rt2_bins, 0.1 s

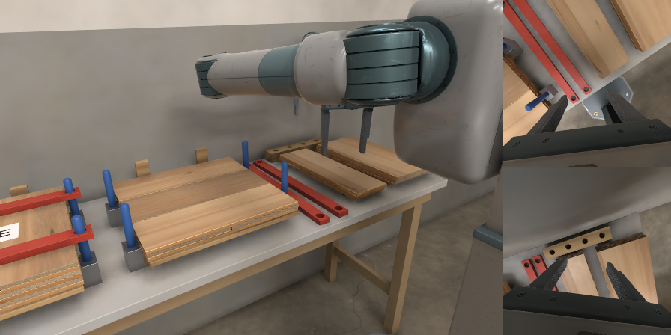R 747 -191 187, -1 0 -100, -45 -89 0, 95. L 360 6 187, 0 1 -100, -45 -89 -1, 96. Base. Camera -298 681 524, 80 -46 -39, -51 -86 -2

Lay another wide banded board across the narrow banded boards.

0 130 128 128 128 129 140 65 124 109 128 128 128 140 63 128 128 128
